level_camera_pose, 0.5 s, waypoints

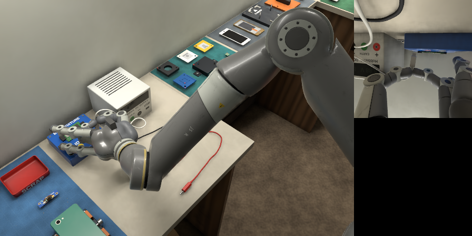R -226 671 604, -58 28 77, -80 -1 -60, 0, tips 0 -14 158, 30 105 172, 0 8 161, -30 105 171. Camera 754, 0 74 68, 100 0 0
R443668401442528577420499440000t500500500i500500500m500500500r500500500

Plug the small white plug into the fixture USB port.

R444668401439527575422499437000t500503499i500501499m500496498
